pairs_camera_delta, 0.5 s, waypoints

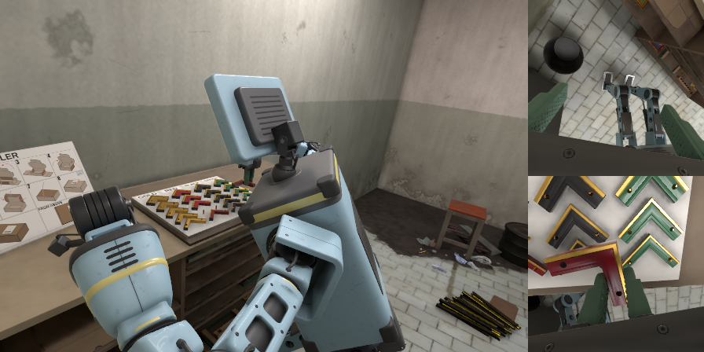R -69 27 1370, -11 93 34, 53 -24 82, 20. L -267 228 597, -6 82 57, 21 -54 81, 110. Base. Camera 1486, 11 -94 -34

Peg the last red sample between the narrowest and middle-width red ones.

R: position x=-123 y=+42 z=-95 rotation rx=+3.7 ry=-32.9 rz=-12.0 grip=-20 | L: position x=+0 y=+0 z=+0
